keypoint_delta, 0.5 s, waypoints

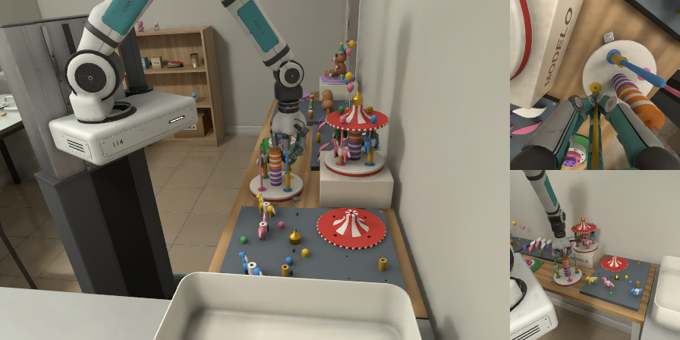R 71 467 957, -1 100 -1, -82 0 58, 1, tips 0 -7 147, 8 -3 149, 6 7 147, -5 8 148, -7 -1 148. Base. Camera 533, -3 46 89, 100 7 0

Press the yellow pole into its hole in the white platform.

R501518503504501493492501501t500519487i478504486m486483485r512483487l525508481 B500500500
